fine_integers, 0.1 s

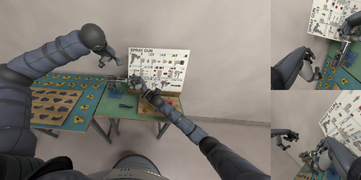R 538 110 1017, -1 100 8, 97 -1 26, 7, tips 17 29 106, 18 60 107, 6 43 74, -10 41 65, -22 39 59. L 548 226 1123, 18 50 -85, -94 33 0, 18, tips 17 -24 106, 17 -70 107, 6 -43 75, -10 -40 66, -22 -39 60. Base. Camera 128 9 1394, 67 8 -74, 12 -99 0
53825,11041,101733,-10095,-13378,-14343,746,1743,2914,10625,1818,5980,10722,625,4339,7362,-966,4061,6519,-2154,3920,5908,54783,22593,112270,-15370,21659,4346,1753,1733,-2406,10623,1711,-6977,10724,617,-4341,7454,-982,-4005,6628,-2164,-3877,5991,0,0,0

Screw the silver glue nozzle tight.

53771,11130,101568,-12431,-9962,-10601,0,1762,3613,10365,1945,5340,10446,622,4334,7112,-966,4059,6270,-2047,3917,5662,54854,22645,112217,-15373,21663,4352,1722,1724,-2386,10627,1707,-6991,10730,615,-4340,7463,-986,-4011,6651,-2144,-3879,5998,6,-2,6
